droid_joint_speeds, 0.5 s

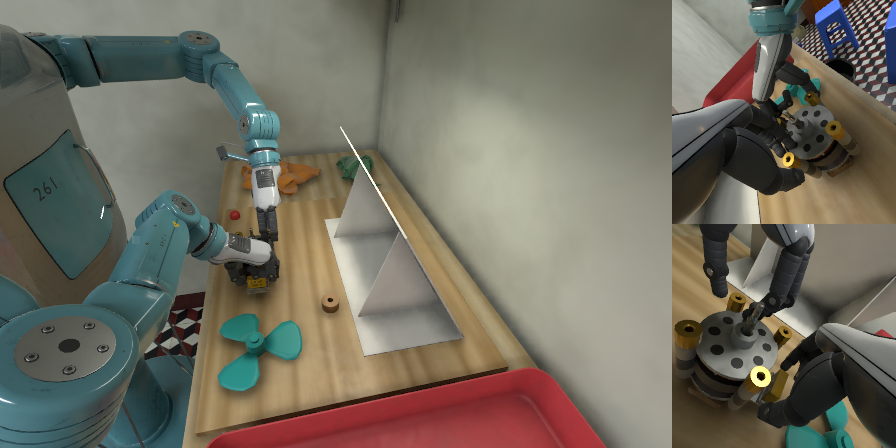R joints 71 33 -97 123 23 -81 102, 420 -65 67, 0 15 -99, 100 -3 -1, 33, tips 15 14 125, 15 79 125, 6 44 74. L joints 95 30 -109 98 103 -36 -28, 453 31 112, 0 0 -100, -8 100 0, 25, tips 15 -27 125, 24 -67 125, 6 -67 125. Torso joints 320. Base. Camera 482 -548 547, 16 79 -60, 98 -20 1

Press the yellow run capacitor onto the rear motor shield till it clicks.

[0.00, 0.00, 0.00, 0.00, 0.00, 0.00, 0.00, 0.76, 0.000, 0.015, 0.000, 0.000, -0.015, 0.000, 0.000, 0.000, 0.000, 0.00, 0.00, 0.00, 0.00, 0.00, 0.00, 0.00, 0.85, 0.000, -0.013, 0.001, 0.000, 0.012, 0.000, 0.000, 0.010, 0.000, 0.000, 0.000, 0.000, 0.000]
